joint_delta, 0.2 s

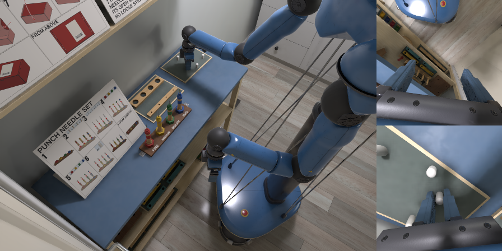R joints 38 19 67 0 -87 -46, 449 -508 25, 0 0 -100, -13 99 0, 21. L joints -11 -10 123 0 -113 11, 353 161 134, 0 0 -100, 0 100 0, 94. Torso joints 789. Base. Camera 472 628 1143, -2 -55 -84, -100 -1 3

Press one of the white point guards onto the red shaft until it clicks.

R500500500500500500479 B500500500
